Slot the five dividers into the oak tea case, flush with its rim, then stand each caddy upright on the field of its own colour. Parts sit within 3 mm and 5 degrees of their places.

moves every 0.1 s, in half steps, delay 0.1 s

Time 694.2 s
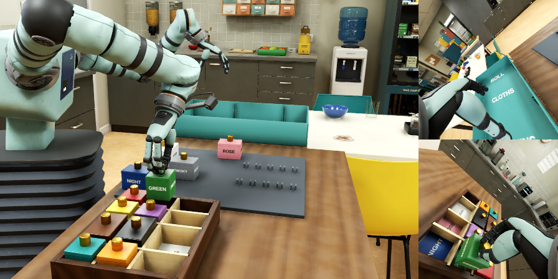C516 R473576456500600500452500412010t511527605i519549606m504550606e427503441 L501550637500600500401500488081t513510603i518411604m503410605e433555666

hold
hold
R498500501499504503500
R497506499497506504500
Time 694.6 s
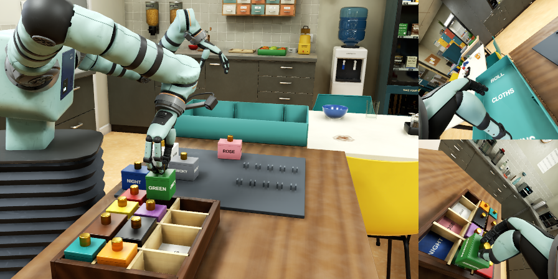C516 R473576456500600500452500413010t511527605i519549606m504550606e427503441 L501550637500600500401500488081t513510603i518411604m503410605e433555666

R497512499497504504500
R498518501
R496522502
R496522502
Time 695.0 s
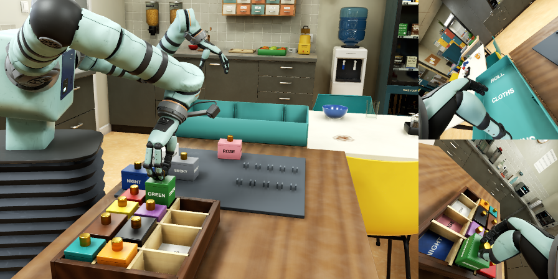C516 R473580456497600499449498414010t511527605i519549606m504550606e430504442 L501550637500600500401500488081t513510603i518411604m503410605e433555666

R498522501
R498524501
R498522501
R498518501
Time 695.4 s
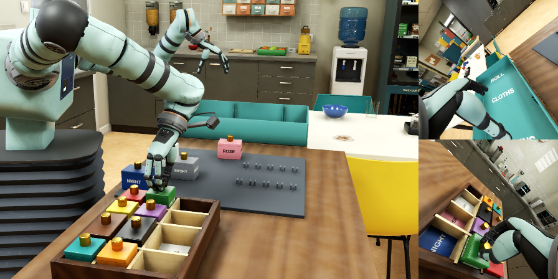C516 R473587456497600499449498414010t511527605i519549606m504550606e432506443 L501550637500600500401500488081t513510603i518411604m503410605e433555666

R498512501
R496508502
hold
hold
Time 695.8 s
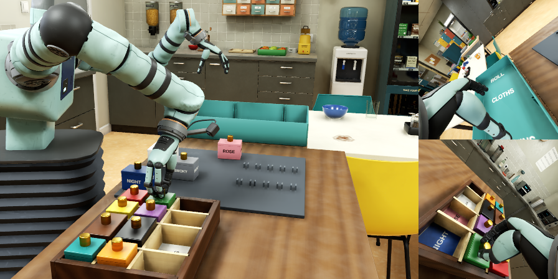C516 R473590456498600499449498414010t511527605i519549606m504550606e434508443 L501550637500600500401500488081t513510603i518411604m503410605e433555666

Rt502509498i499496499m500495498
R498494501t501503499i500499499m500498499
Rt500499500i500501500m500501500
R498490501t499499500i500501500
R497472499t500499500i500502500m500502500
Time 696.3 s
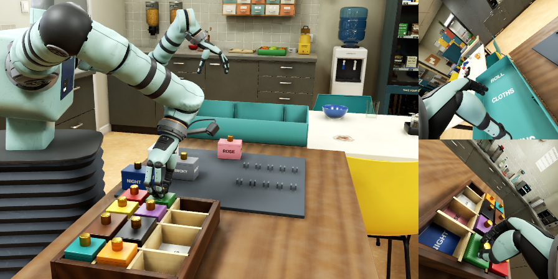C516 R473589456498600499449498414012t512525605i519550606m503551606e434508443 L501550637500600500401500488081t513510603i518411604m503410605e433555666

R499454507t500498500i500502500m500502500
R502456543499498498500t500495500i500507500m500505500
R508468583t501491499i500511499m501510499
R513480604500498500500t501491499i500512499m501510499
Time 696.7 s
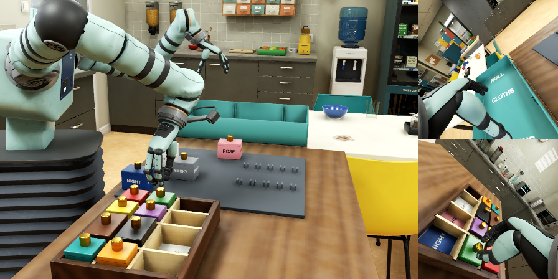C516 R474582460498600499450498413018t511523605i519553606m503554606e433505444 L501550637500600500401500488081t513510603i518411604m503410605e433555666

R516488614502498499500m501507499
R513494618502498499500i501504500
R510496617502498499500m501501500
R511498614
